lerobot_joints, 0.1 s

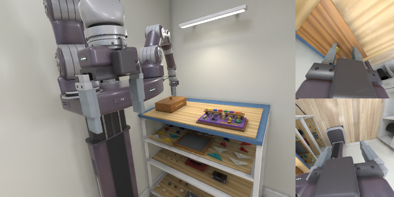R joints 12 -5 28 118 0 39 -12, 330 -245 315, 0 0 -100, 0 -100 0, 94. L joints 109 40 38 67 1 35 -67, -82 614 133, 1 0 -100, 67 -74 0, 50. Torso joints 874. Base. Camera 551 -401 405, -66 72 -23, 75 65 -11
{"right_j1.pos": 12.2, "right_j2.pos": -4.9, "right_j3.pos": 28.0, "right_j4.pos": 118.1, "right_j5.pos": 0.1, "right_j6.pos": 38.9, "right_j7.pos": -12.3, "right_grip.pos": 100, "left_j1.pos": 108.6, "left_j2.pos": 39.5, "left_j3.pos": 38.2, "left_j4.pos": 67.2, "left_j5.pos": 0.8, "left_j6.pos": 35.0, "left_j7.pos": -67.3, "left_grip.pos": 53, "t1.pos": 873.7, "forward.pos": 0.0, "left.pos": 0.0, "turn_left.pos": 0.0}

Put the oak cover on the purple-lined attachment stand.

{"right_j1.pos": 12.2, "right_j2.pos": -4.8, "right_j3.pos": 28.0, "right_j4.pos": 118.1, "right_j5.pos": 0.1, "right_j6.pos": 38.9, "right_j7.pos": -12.2, "right_grip.pos": 100, "left_j1.pos": 111.9, "left_j2.pos": 42.9, "left_j3.pos": 35.8, "left_j4.pos": 63.6, "left_j5.pos": 0.0, "left_j6.pos": 37.6, "left_j7.pos": -68.0, "left_grip.pos": 53, "t1.pos": 873.7, "forward.pos": 0.0, "left.pos": 0.0, "turn_left.pos": 0.0}
